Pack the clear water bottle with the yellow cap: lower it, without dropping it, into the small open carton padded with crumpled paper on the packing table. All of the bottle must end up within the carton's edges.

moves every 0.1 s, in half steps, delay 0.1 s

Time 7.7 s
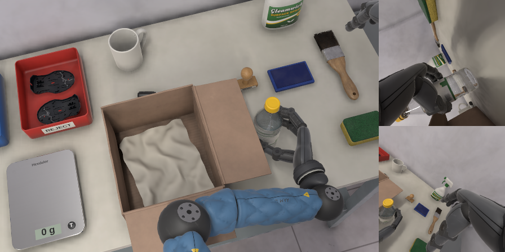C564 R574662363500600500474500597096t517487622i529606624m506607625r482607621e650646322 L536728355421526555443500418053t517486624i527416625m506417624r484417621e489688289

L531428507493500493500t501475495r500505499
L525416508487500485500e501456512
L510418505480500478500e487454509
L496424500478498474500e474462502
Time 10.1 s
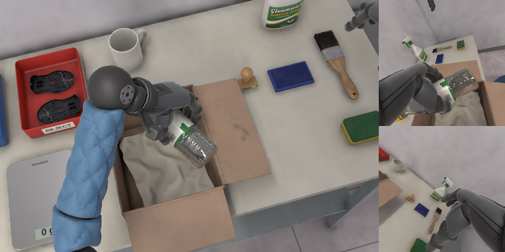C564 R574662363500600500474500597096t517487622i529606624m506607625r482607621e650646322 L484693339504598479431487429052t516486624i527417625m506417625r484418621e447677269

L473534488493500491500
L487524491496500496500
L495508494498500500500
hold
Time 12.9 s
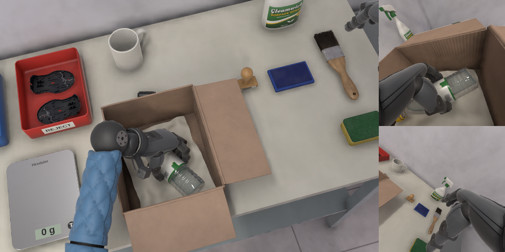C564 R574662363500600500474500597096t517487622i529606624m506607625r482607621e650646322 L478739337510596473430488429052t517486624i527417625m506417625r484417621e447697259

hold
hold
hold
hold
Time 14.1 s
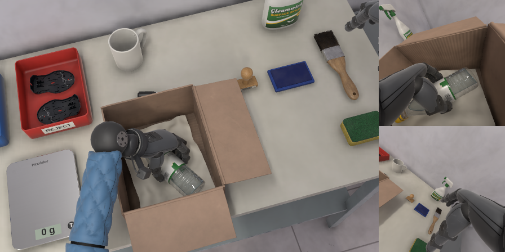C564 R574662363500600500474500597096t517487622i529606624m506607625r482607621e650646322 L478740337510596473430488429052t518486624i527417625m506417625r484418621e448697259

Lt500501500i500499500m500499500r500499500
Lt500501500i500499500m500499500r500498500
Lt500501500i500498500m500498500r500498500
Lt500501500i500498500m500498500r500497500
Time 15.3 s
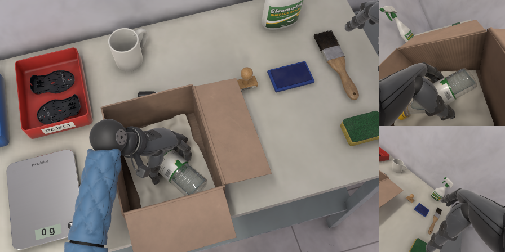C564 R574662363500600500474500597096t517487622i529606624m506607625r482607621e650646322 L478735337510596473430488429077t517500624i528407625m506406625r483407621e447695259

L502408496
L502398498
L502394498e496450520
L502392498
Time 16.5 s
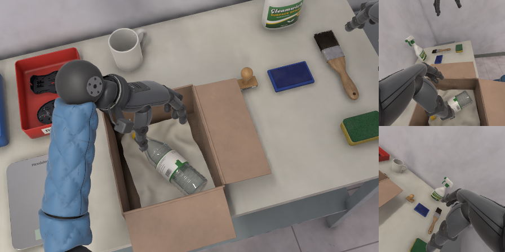C564 R574662363500600500474500597096t517487622i529606624m506607625r482607621e650646322 L478687337510596473430488429077t517500624i528407625m506407625r483407621e446674268

hold
hold
hold
hold
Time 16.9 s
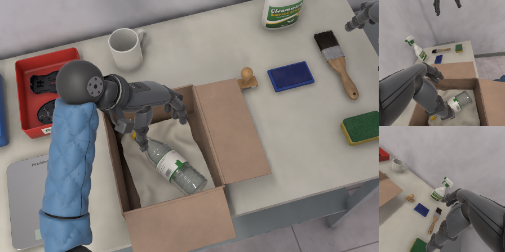C564 R574662363500600500474500597096t517487622i529606624m506607625r482607621e650646322 L478687337510596473430488429077t517500624i528407625m506407625r483407621e446674268

hold
hold
hold
hold
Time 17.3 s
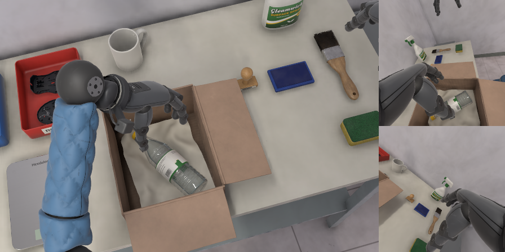C564 R574662363500600500474500597096t517487622i529606624m506607625r482607621e650646322 L478687337510596473430488429077t517500624i528407625m506407625r483407621e446674268

done
